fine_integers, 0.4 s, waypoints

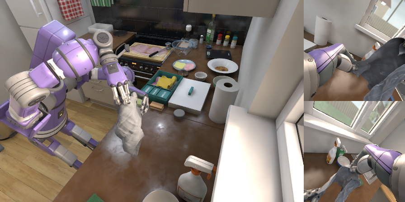R 571 -117 349, 19 -18 -97, 58 -77 26, 0, tips 16 38 125, 22 52 126, 7 52 127, -13 47 122. L 583 -36 208, 28 -83 -49, -95 -30 -3, 0, tips 14 -42 125, 21 -50 125, 5 -49 125, -12 -47 121. Base. Camera 815 -534 754, -25 71 -66, 96 29 -5
57135,-11673,34910,27511,9297,1837,0,1598,3830,12534,2166,5200,12618,723,5153,12658,-1262,4704,12191,58313,-3625,20794,18412,-13783,11115,0,1413,-4233,12474,2145,-4974,12549,507,-4942,12509,-1242,-4717,12147,0,0,0

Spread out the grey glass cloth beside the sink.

57652,-11308,33710,26668,12566,3490,0,2067,8000,10152,1810,2580,11309,485,3759,11900,-1261,4782,12188,58404,-464,22294,18848,-15931,9814,3,2025,-8220,10169,1815,-2517,11278,497,-3781,11866,-1242,-4710,12148,-51,1,0
